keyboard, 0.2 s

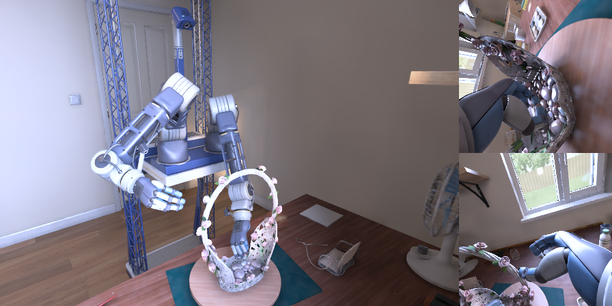R -132 314 603, 88 42 23, 25 0 -97, 36, tips 13 15 105, 20 63 105, 5 64 105, -9 34 56. L 49 585 714, 34 93 -16, 43 0 90, 2, tips 15 -26 90, 16 -44 92, 5 -37 56, -8 -35 50. Camera 678, 0 30 95, 100 0 0

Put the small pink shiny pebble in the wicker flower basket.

L> d3 f4 s3 x1
